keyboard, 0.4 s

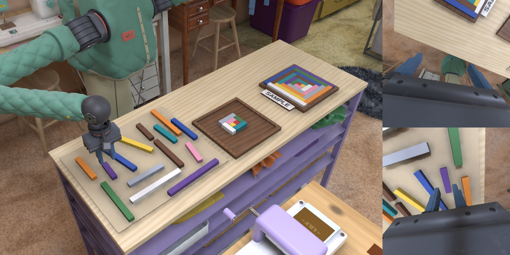R -281 905 844, 0 100 0, -80 0 -60, 30. L 293 691 1531, 0 100 0, -64 0 -77, 110. Camera 983, 0 67 74, 100 0 0

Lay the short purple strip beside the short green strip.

R> f25
